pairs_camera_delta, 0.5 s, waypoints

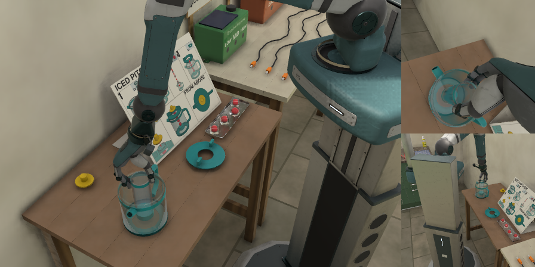R -162 126 1097, 32 77 56, -94 19 28, 49, tips 16 14 125, 22 78 125, 4 78 125. Base. Camera 974, 0 -76 -65

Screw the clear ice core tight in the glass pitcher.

position x=+3 y=-1 z=+3 rotation rx=-22.9 ry=+31.8 rz=+42.3 grip=-14 thumb thumb_x=+0 thumb_y=+8 thumb_z=-1 index index_x=-1 index_y=-6 index_z=+0 middle middle_x=+0 middle_y=-3 middle_z=+0 | base forward=+0 left=+0 turn_left=+0.0
